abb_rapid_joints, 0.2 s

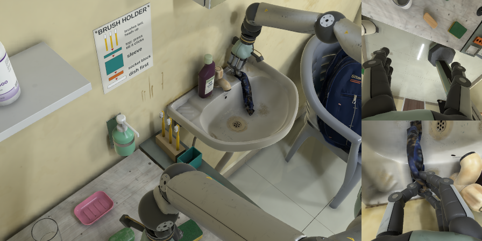R joints 91 32 -131 33 -57 40 27, 695 -459 127, 11 13 -99, 23 96 15, 0, tips 0 -8 146, 23 0 145, 0 10 149, -23 -4 144. L joints -18 133 9 109 -62 33 -142, 460 446 338, 0 0 -100, 0 -100 0, 126, tips 0 76 145, 23 -74 147, 0 -74 147, -23 -74 147. Torso joints 858. Base. Camera 233 755 1259, 34 -57 -75, -85 -53 1
T_ROB_R: MoveAbsJ [91.2,31.6,-130.8,32.7,-56.6,39.8,27.5], vmax, fine, tool0;
T_ROB_R: g_MoveTo 0.4;
T_ROB_R: Set_thumb [0.0,-7.7,145.5];
T_ROB_R: Set_index [23.0,0.3,145.0];
T_ROB_R: Set_middle [0.0,10.4,148.5];
T_ROB_R: Set_ring [-23.0,-4.3,144.3];
T_ROB_L: MoveAbsJ [-17.9,132.6,9.2,109.0,-62.0,33.1,-142.0], vmax, fine, tool0;
T_ROB_L: g_MoveTo 126.1;
T_ROB_L: Set_thumb [0.0,75.7,144.9];
T_ROB_L: Set_index [23.0,-74.1,146.5];
T_ROB_L: Set_middle [0.0,-74.1,146.5];
T_ROB_L: Set_ring [-23.0,-74.1,146.5];
Set_torso [858.0];
Set_base [0.0,0.0,0.0];

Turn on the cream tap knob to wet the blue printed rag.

T_ROB_R: g_MoveTo 0.0;
T_ROB_R: Set_thumb [0.0,2.5,140.8];
T_ROB_R: Set_index [23.0,0.8,145.4];
T_ROB_R: Set_middle [0.0,-0.3,144.4];
T_ROB_R: Set_ring [-23.0,-4.4,145.0];
